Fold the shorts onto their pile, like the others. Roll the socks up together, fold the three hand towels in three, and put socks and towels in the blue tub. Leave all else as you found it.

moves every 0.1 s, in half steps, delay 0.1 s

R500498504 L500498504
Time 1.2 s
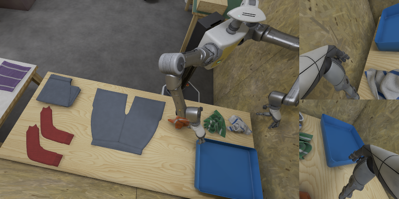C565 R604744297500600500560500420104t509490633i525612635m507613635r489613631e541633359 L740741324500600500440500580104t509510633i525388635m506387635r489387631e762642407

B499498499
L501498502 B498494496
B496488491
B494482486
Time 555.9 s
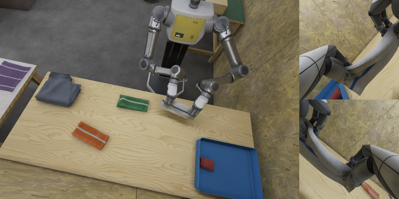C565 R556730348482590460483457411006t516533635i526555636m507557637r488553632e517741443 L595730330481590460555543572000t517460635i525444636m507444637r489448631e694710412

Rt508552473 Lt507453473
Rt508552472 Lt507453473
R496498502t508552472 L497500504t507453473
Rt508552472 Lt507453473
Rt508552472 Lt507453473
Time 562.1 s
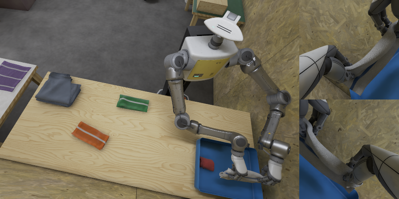C565 R653735233494590456508457410006t516534636i526555636m506557637r488553632e576722316 L695735227494590457533543584000t517460635i526444636m507444637r489448631e740699352

Rt508552473 Lt507453473
Rt508552473 Lt507453473
Rt508552473 Lt507453473
Rt508552473 Lt507453473
Rt508552473 Lt507453473
R499500498t508552473 L499500498t507453473
R503504492498500501500t508552473 L502504490498500501500t507453473
R506512484t508552473 L505512482496502500500t507453473
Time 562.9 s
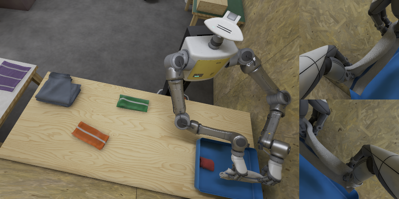C565 R653735233494590456508457410006t516534636i526555636m506557637r488553632e576722315 L696735227494590457533543584000t517460635i526444636m507444637r489448631e740699352

R510520475496502500500t508552473 L510520473496502500500t507453473
R513524472494502501500t508552473 L512524468494502501500t507453473
R512526470494502501500t508552473 L512526468494502501500t507453473
R511528471494502501500t508552473 L510528469494502501500t507453473
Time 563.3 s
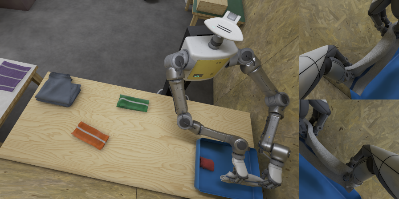C565 R655739228493588454507455411006t516534636i526555636m506557637r488553632e580721316 L698739221493588454534546582000t517460635i526444636m507444637r489448631e736701349

R510530473492502502500t508552473 L508530470491502500500t507453473
R508532474491500500500t508552472 L507532472491502500500t507453473
R504536476491500500500t508552472 L506536475494502501500t507453473
R501538478494500501500t508552472 L502536477494500501500t507453473
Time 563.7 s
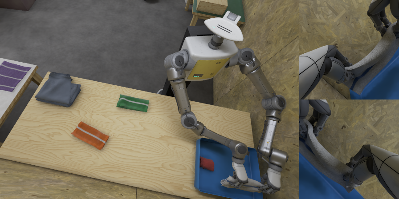C565 R658746221491586450506450414006t516534636i526555636m506557638r488554632e586720317 L700746214491586449535550579000t517460635i526444636m507444637r489448631e731703344

R501538479496500500500t508552472e534486506 L501538478494500501500t507453473
R500540480496500500500t508551472e535480504 L498540481496500500500t507453473
R499540483496500500500t508551472e537480504 L499540483496498500500t507453473
R497542484496500500500t508551472e543484511 L499542487496498500500t507453473
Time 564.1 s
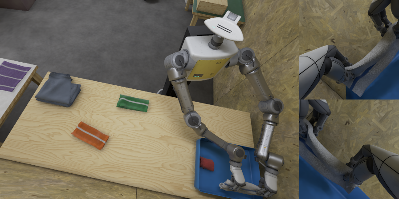C565 R659756215490584446506447416006t516534636i526555636m506557638r488554632e593717318 L701756207490584446535554577000t517460635i526444636m507444638r489448631e720703337

R498542490496498500500t508551472e552490517 L497544493t507453473
R497540499t508551472e549494525 L498538501497500499500t507453473
R497536512502500499500t508551473e536500521 L498536514501500497500t507453473
R498534523506500499500t508551473e514506511 L498536528505500497500t507453473
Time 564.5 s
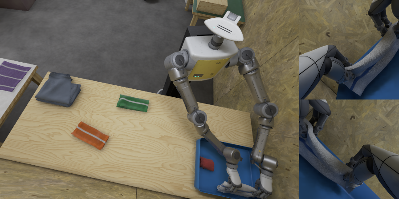C565 R659765212490582444507445417006t516534635i526556636m506557638r488554632e599716321 L702765204490582444535555576000t517460635i526444636m507444638r489448631e712704333

R498532534510500498500t508551473e492510502 L500534538510498498500t507453473
R499528540512500497500t508551472e480508494 L500530542510498498500t507453473
R501524544513500499500t508551472e478504491 L499524545512500497500t507453473
R500522542513500499500t508551472e479500488 L500522547513500499500t507453473
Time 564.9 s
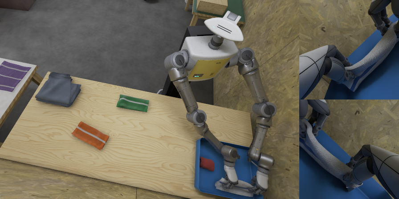C565 R660773218491586449505449414006t516534636i526555636m506557638r488554632e597717321 L703773210491585449535551579000t517460635i526444636m507444638r489448631e715708336

R501520544514498498500t508552473e481502489 L502520547514500498500t507453473
R502516541513498499500t508552473e487504495 L500516547512500497500t507453473
R500510533511500499500t508552473e496504500 L498510538510500498500t507453473
R499506522509500500500t508552472 L498506528508502498500t507452473
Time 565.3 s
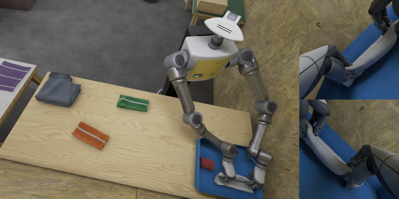C565 R661778227493590457505457410006t516534636i526555636m506557637r488554632e591718318 L704778219493590457536543583000t517460635i526444636m507444637r489448631e723711343

R499500512506500499500t508552472 Lt507452473
Rt508552472 Lt507452473
Rt508552472 Lt507452473
Rt508552472 Lt507452473
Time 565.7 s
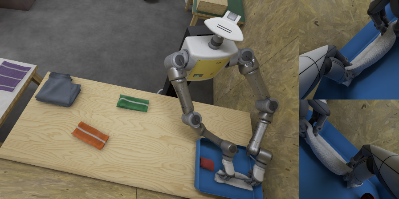C565 R662779229493591460505460408006t516534636i526555636m506557637r488553632e590718318 L704779222493591460537540584000t517460635i526444636m507444637r489448631e725710344

R497498504t508552472 Lt507452473
Rt508552472 Lt507452473
R495498504t508552472 L494494507t507452473
Rt508552472 L494494510t507452473
Rt508552472 Lt507452473
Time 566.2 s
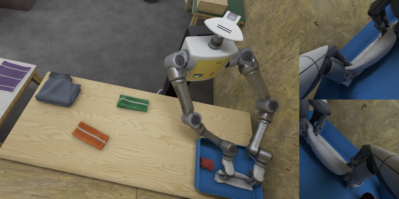C565 R661779230493591460505461408006t516534636i526555636m506557637r488553632e590718318 L704779222493591460537540584000t517460635i526444636m507444637r489448631e726710344

Rt508552472 Lt507452473
R497498504t508552472 Lt507452473
Rt508552472 Lt507452473
Rt508552472 Lt507452473
R497496504500500500500t507551473r500499499 Lt507454474i493527486m498518490
Rt504536484i496486493m500493494r500507501 Lt503469485i496514493m499507494r500492501
R496496506t500508496i500511501m500512498r500515501 L496496506t499498497i500489501m500488498r500481502
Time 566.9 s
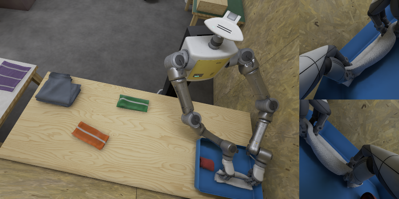C565 R662779230493591460505460408006t516534636i526555636m506557637r488553632e590718318 L704779222493591460537540584000t517460635i526444636m507444637r489448631e726711345

R495496509500500500500t498488499i500523500m500522499r500526500 L496496511500498500500t497518499i500478499m500479499r500469502
R495496509t497484499i498524499m499518499r501522498 L497496512t496523500i499478500m499482499r500477500
R498494510t497481500i497521497m499517499r501513498 L497496512501500502500t496523500i499481498m499483499r500488498
R498494510502500499500t499492499i499508498m500507499r500505499 L496494511t499509500i500493499m500492499
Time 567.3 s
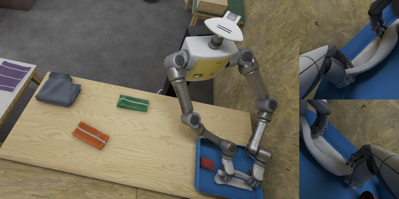C565 R661779231493591460505460408038t514523634i525578636m506578636r489580631e588719317 L704778223493591460536540585037t514476634i525422636m506424636r489419633e727712347

R498496510t500499500i500501500m500502500 L496496511502500499500t500501500m500496500
R498496510502500499500 L495496513
R500496509502500499500 L497496512502500499500i500501500m500501500
R498496510502500499500t500501500i500499500 L497498512t500499500
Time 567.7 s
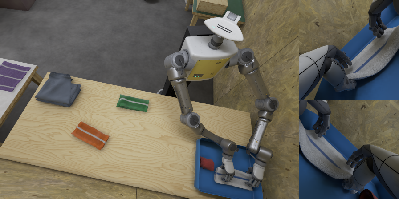C565 R661778232493592461504461408047t513519634i525582635m506582635r489582631e587719317 L704778225493592461536539585046t513481634i525418635m506418635r489418631e728712348

R499496512502500499500 L498496510502500499500
R498496510502500499500 L499496512
R499496507 L498494510502500499500
R498496505
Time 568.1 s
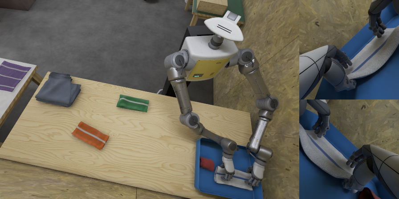C565 R662778234494592462504462407045t514520634i525581635m506581635r488582631e586719317 L704778226494592462536538585045t514480634i525419635m506419635r489418631e730712349

L494496505
hold
hold
hold
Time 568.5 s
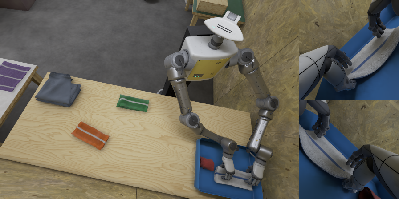C565 R662778235493592462504463407045t514520634i525581635m506581635r488582631e586719317 L704778227494593463536537586045t514480634i525419635m506419635r489418631e730712350

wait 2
L498496501
R496496502502500499500
hold
L495498504
hold
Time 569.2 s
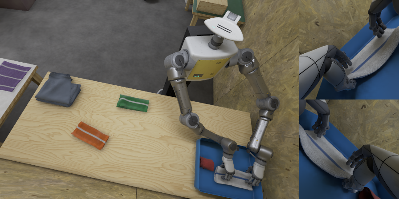C565 R662778234494593463504463407045t514520634i525581635m506581635r488582631e586719317 L704778227494593463536537586045t514480634i525419635m506419635r489418631e730712349

R498496505 L497498508
R499494516503500501500 L498494519503500501500
R499490527504500500500 L498488529506500499500
R498476534508500498500 L497472537510500498500
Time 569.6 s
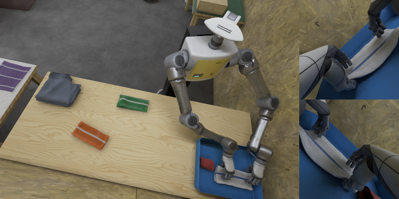C565 R662777237493593465504465406045t514520634i525581635m506581635r488582631e585719316 L705777230494593465536535586045t514480634i525419635m506419635r489418631e733712351

R496460535513500499500e478484482 L496458537514500498500
R495444527514500498500 L494446529514502498500
R495438518513498499500 L491440519513502499500
R493434512513496499500 L492434515513502499500e518424483
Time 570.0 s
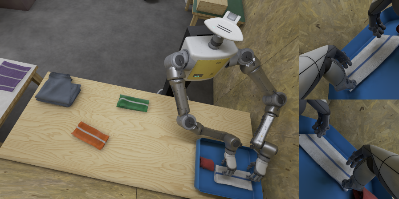C565 R662769243495596472504472404045t514520634i525581635m506581635r488582631e580717313 L704769235495596472537528589045t514480634i525419635m506419635r489418631e739705353

R490436511513496499500 L493434512514504496500
R485436511513494500500 L492434511514508496500
R483436510513490500500e475466479 L489436510514512496500
R482436509513490499500e474462477 L488436508514510496500
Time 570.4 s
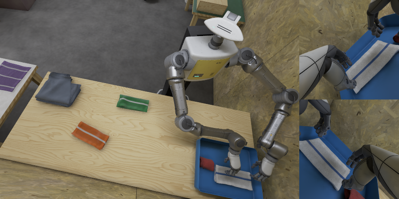C565 R659754245497598482509482402045t514520634i525581635m506581635r488582631e573710308 L703754238496598482542517589045t514480634i525419635m506419635r489418631e743685350

R479438508513490499500 L487436506512510497500
R477438508513492500500 L490436507512510497500
R479440508512492501500 L490438507510508498500
R484450508509494500500 L492450506508506498500
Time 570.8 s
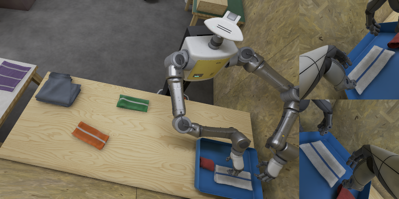C565 R656743247498599490515490402045t514520634i525581635m506581635r488582631e568705305 L701743239498599490548510587045t514480634i525419635m506419635r489418631e742676348

R486464504506496499500 L494466505505504497500
R493482503 L495480503504502498500
hold
hold
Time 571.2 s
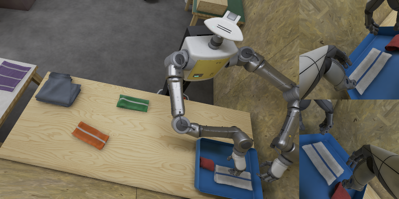C565 R654737248498600493517494402045t514520634i525581635m506581635r488582631e565701303 L700737239498600493550507586045t514480634i525419635m506419635r489418631e742671347

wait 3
L498498501
hold
hold
L499498503
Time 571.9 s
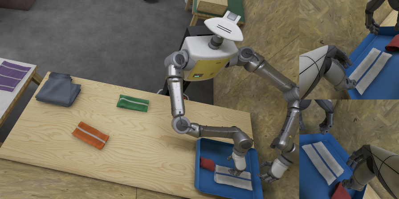C565 R654737248498600493517494402045t514520634i525581635m506581635r488582631e565701303 L701737239498600493550506586045t514480634i525419635m506419635r489418631e741672347

B498499499
B494495498
B488490495
B481486493
B475482490
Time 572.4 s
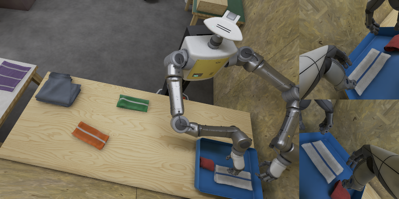C565 R650737250498600493516494402045t514520634i525581635m506581635r488582631e559701307 L696738241498600494551507586045t514480634i525419635m506419635r489418631e736671349

B469477488
B464473486
B459469484
B454466482
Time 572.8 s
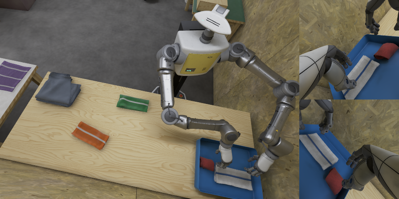C565 R633737259498600493513494401045t514520634i525581635m506581635r488582631e546701318 L680737249498600494554507584045t514480634i525419635m506419635r489418631e725671355

B450463480
B448461479
B445459478
B443458478
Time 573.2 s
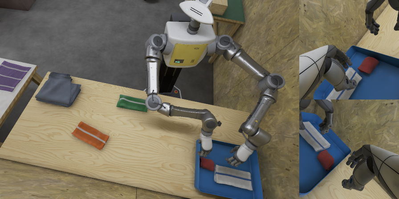C565 R605737276498600493508494400045t514520634i525581635m506581635r488582631e522701340 L651737263498600494558507581045t514480634i525419635m506419635r489418631e702671366

B441457477
B441457477
B441457477
B443458477
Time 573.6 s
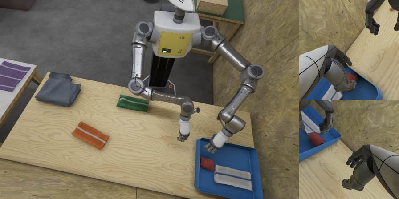C565 R570737302497600494500494400045t514520634i525581635m506581635r488582631e488701375 L614737285497600494564506576045t514480634i525419635m506419635r489418631e670672386

B444459478
B446461479
B449463480
B453465481
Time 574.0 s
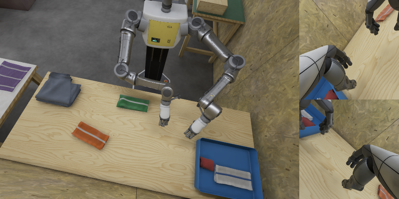C565 R544737322497600494494494400045t514520634i525581635m506581635r488582631e471701396 L588737303497600494569506573045t514480634i525419635m506419635r489418631e652672398

B458468483
B462471485
B467476487
B473480489
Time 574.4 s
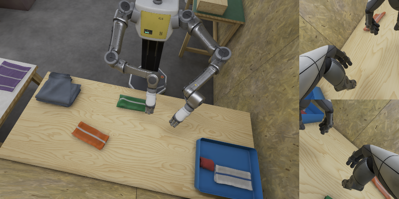C565 R522737342497600494489494401045t514520634i525581635m506581635r488582631e453701420 L565737321497600494572506569045t514480634i525419635m506419635r489418631e634672412

B479484491
B485488494
B492494497
hold
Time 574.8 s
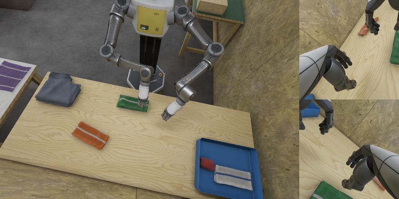C565 R511737353496600494486494401045t514520634i525581635m506581635r488582631e443701433 L553737331497600494574506567045t514480634i525419635m506419635r489418631e624672420

hold
hold
hold
hold
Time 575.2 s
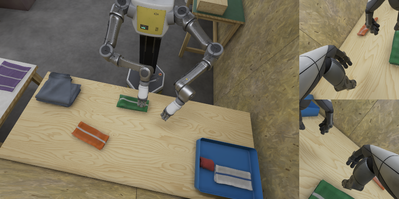C565 R511737353496600494486494401045t514520634i525581635m506581635r488582631e444701433 L553738330496600495574506567045t514480634i525419635m506419635r489418631e624672420

R495496504
hold
hold
hold
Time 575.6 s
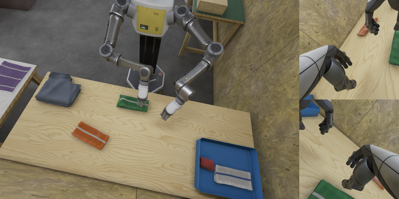C565 R511737353496600494486494401045t514520634i525581635m506581635r488582631e443701433 L553737331496600494574507567045t514480634i525419635m506419635r489418631e624672421

hold
R486504513500498500500t500499500i500501500m500502500r500501500 L488504517500496500500t500502500i500499500m500498500r500498500
R473512522t499495500i500505500m500505500r500505500 L475512532500494500500t499505500i500495500m500495500r500495500
R455522532502496499500t499492500i500508500m500508500r500508500 L462522547502490499500t499508500i500492500m500492500r500492500
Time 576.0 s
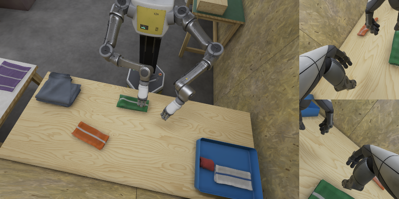C565 R510737354496600494487494401046t514520634i525582635m506582635r488582631e442701433 L552738331496600494573507568045t514480634i525418635m506418635r489418631e625672421

R447528538504492498500t498490500i500511500m500510500r500511500 L451528556502486499500t498510500i500489500m500490500r500490500
R443534542504492498500t498489500i500511500m500511500r500511500 L447530560502484499500t498511500i500489500m500489500r500489500
R442532545504492498500t498489500i500511500m500511500r500511500 L448532562504484498500t498511500i500489500m500489500r500489500
R443532544504492498500t498489500i500511500m500511500r500511500e434518538 L449532561502484499500t498511500i500489500m500489500r500489500
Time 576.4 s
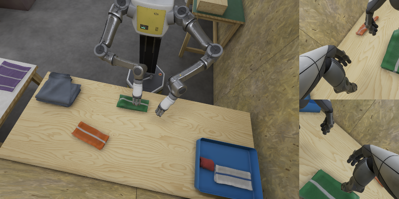C565 R499744362497600496492495400071t512508634i525595635m506595635r488595631e427708441 L542744343498600495566505575071t512492634i525405635m506405635r489405631e626678422

R443532542504492498500t498489500i500511500m500511500r500511500e436514539 L448532562502484499500t498511499i500489500m500489500r500489500
R443534542504494498500t498489499i500507501m500511500r500510500e438514542 L448532562503486501500t498511499i500491500m500489500r500490500
R441532543502494499500t499491499i500506500m500509500r500508500 L448532562504486500500t499509499i500492500m500491500r500491500
R441532543502492499500i500505499r500506500 L448534562504486498500m500494500
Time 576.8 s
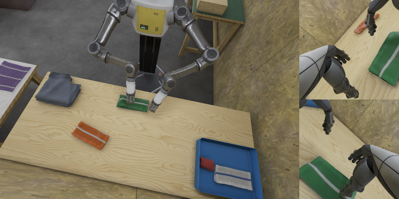C565 R488751370498600497497497400096t509495634i525607636m506607636r488608631e416711448 L533750355498600497558504582095t510504633i525393635m506393635r488393632e624685422

R443532542504492498500i500504499 L449532561502484499500
R443534542504492498500 L449532561502484499500
R447532543504494498500 L453532560502486499500e459538493
R456524534502496499500 L461526549502488499500e462532494
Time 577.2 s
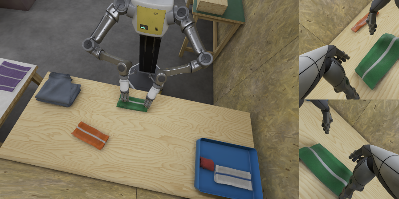C565 R474759380500600499503499400104t509490633i525612635m506612636r488614631e401714462 L520759369499600499547501589104t509510633i525388635m506387635r488387632e616697421

R467516524502496499500 L472518535502492499500e471524496
R484508514 L485508520502496499500
hold
L501498502
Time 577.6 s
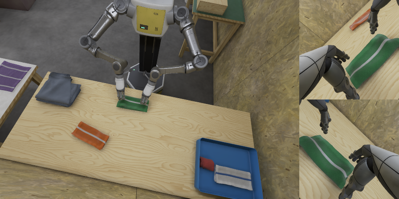C565 R468762384500600500506500400104t509490633i525612635m506612636r488614631e397714466 L515762375500600500542500591104t509510633i525388635m506387635r488387632e612701420

hold
hold
hold
L503498501
R502500499
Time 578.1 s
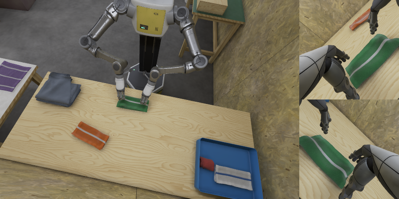C565 R469762384500600500505500400104t509490633i525612635m506612636r488614631e397714466 L515762375500600500542500591104t509510633i525388635m506387635r488387632e612701420

hold
R501498502
hold
hold
R501504502t501506501i500495501m500497500r500496500 L501504502t501494501i500504500m500503500r500503500
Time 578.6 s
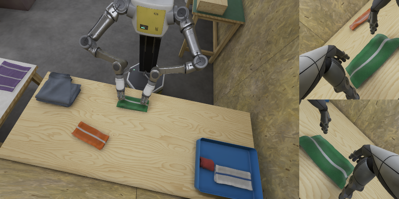C565 R469762384500600500505500400104t509490633i525612635m506612636r488614631e397714466 L515762375500600500542500591104t509510633i525388635m506387635r488387632e612701420

R501512502t501509501i500491501m500493500r500493500 L500512500t501490501i500507500m500507500r500506500
R501520502t502511501i500489501m500490500r500490500 L502520499t502488501i500509500m500510500r500509500
R501524502t502511500i500490500m500489500r500490500 L501526497t502489500i500509500m500511500r500511500
R501528502t502510500i500491500m500490500r500489500e507508501 L501530497t501491500i500510500m500511500r500511500
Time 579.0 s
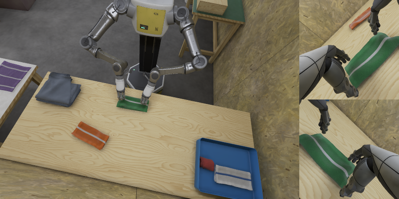C565 R469766384500600500505500400087t510500634i525602636m506604635r488605631e398716466 L515765374500600500542500591086t510499634i525397635m506396635r489395632e612702421

R501528502t500503500i500500499m500499500r500494500 L502530499t501497500i500505500m500505500r500504500
R501528502500498500500t501518499i500491500m500494499r500494500 L502528499t500497500i500505500m500505500r500504500
R501528502t500501500i500500499m500498500r500499500 L501528502t500495500i500502500m500501500r500503500
R500528500m500499500r500498500 L501528502t501484499i499508500m500504500
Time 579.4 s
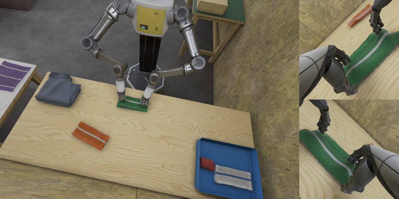C565 R469772384500600500506500400065t512513634i525594636m506596635r488596631e399718467 L515772374500600500542500591072t511493634i525405635m506404635r489403632e611706422

R501528502t499493500i500501500m500498501 L501528502500500500500t499500500i500501500m500501500
R501528502m500498500 L501528502m500501500
R501526502 L501528502
R502522504 L500522504
